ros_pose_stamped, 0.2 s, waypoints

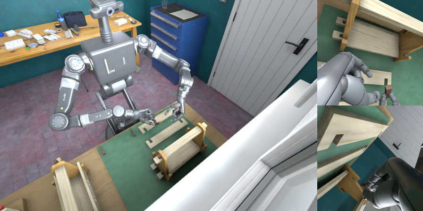R 479 9 121, 96 29 -6, -29 90 -31, 0, tips 15 37 124, 16 57 126, 7 44 64, -10 42 57, -22 42 52. L 518 88 165, -18 -85 -49, -79 -17 59, 19, tips 14 -23 125, 15 -71 125, 7 -43 74, -10 -41 66, -21 -39 60. Base. Camera 908 -284 880, -52 39 -75, 59 81 1
right_pose: {position: {x: 0.4786, y: 0.0092, z: 0.1208}, orientation: {x: -0.218, y: 0.695, z: -0.007, w: 0.685}}
right_gripper: {position: 0.0000}
right_thumb: {thumb_x: 0.0154, thumb_y: 0.0369, thumb_z: 0.1241}
right_index: {index_x: 0.0158, index_y: 0.0570, index_z: 0.1259}
right_middle: {middle_x: 0.0066, middle_y: 0.0443, middle_z: 0.0643}
right_ring: {ring_x: -0.0100, ring_y: 0.0425, ring_z: 0.0572}
right_little: {little_x: -0.0220, little_y: 0.0417, little_z: 0.0518}
left_pose: {position: {x: 0.5180, y: 0.0881, z: 0.1653}, orientation: {x: 0.750, y: -0.427, z: 0.155, w: 0.480}}
left_gripper: {position: 0.0195}
left_thumb: {thumb_x: 0.0145, thumb_y: -0.0225, thumb_z: 0.1246}
left_index: {index_x: 0.0147, index_y: -0.0706, index_z: 0.1251}
left_middle: {middle_x: 0.0066, middle_y: -0.0433, middle_z: 0.0739}
left_ring: {ring_x: -0.0099, ring_y: -0.0406, ring_z: 0.0656}
left_little: {little_x: -0.0211, little_y: -0.0387, little_z: 0.0596}
base: {forward: 0.0000, left: 0.0000, turn_left: 0.000}

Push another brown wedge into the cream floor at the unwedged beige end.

right_pose: {position: {x: 0.4872, y: 0.0376, z: 0.1277}, orientation: {x: -0.238, y: 0.660, z: -0.001, w: 0.713}}
right_gripper: {position: 0.0005}
right_thumb: {thumb_x: 0.0169, thumb_y: 0.0458, thumb_z: 0.1215}
right_index: {index_x: 0.0172, index_y: 0.0474, index_z: 0.1228}
right_middle: {middle_x: 0.0066, middle_y: 0.0453, middle_z: 0.0633}
right_ring: {ring_x: -0.0100, ring_y: 0.0429, ring_z: 0.0564}
right_little: {little_x: -0.0217, little_y: 0.0418, little_z: 0.0517}
left_pose: {position: {x: 0.5180, y: 0.0886, z: 0.1654}, orientation: {x: 0.750, y: -0.427, z: 0.155, w: 0.480}}
left_gripper: {position: 0.0194}
left_thumb: {thumb_x: 0.0146, thumb_y: -0.0229, thumb_z: 0.1245}
left_index: {index_x: 0.0146, index_y: -0.0702, index_z: 0.1250}
left_middle: {middle_x: 0.0058, middle_y: -0.0433, middle_z: 0.0736}
left_ring: {ring_x: -0.0099, ring_y: -0.0406, ring_z: 0.0658}
left_little: {little_x: -0.0216, little_y: -0.0388, little_z: 0.0589}
base: {forward: 0.0001, left: 0.0000, turn_left: 0.000}
